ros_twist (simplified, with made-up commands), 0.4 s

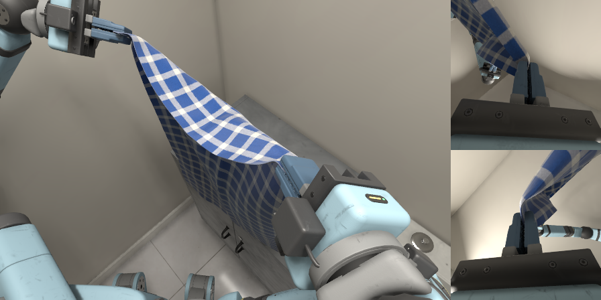R 215 -455 1579, 91 25 -34, -41 38 -83, 3. L 475 -194 1579, -12 -96 -24, 68 -25 69, 2. Camera 78 -403 1839, 54 9 -84, 4 -100 -8

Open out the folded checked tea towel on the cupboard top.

right_twist: {linear: {x: 0.000, y: 0.000, z: 0.000}, angular: {x: 0.00, y: 0.00, z: 0.00}}
right_gripper: {position: 0.004}
left_twist: {linear: {x: 0.000, y: 0.000, z: 0.000}, angular: {x: 0.00, y: 0.00, z: 0.00}}
left_gripper: {position: 0.000}
